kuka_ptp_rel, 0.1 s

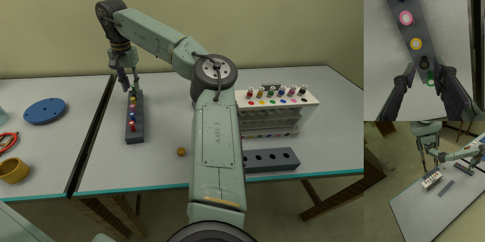R joints -14 105 -84 65 -78 102 -114, 641 458 107, 0 0 -100, -27 96 0, 32. Torso joints 612. Base. Head 26 46. Camera 228 35 483, 62 30 -72, 44 -90 0

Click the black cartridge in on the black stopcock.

PTP_REL {A1 0.01, A2 -0.13, A3 -0.07, A4 0.08, A5 -0.08, A6 -0.13, A7 0.03}
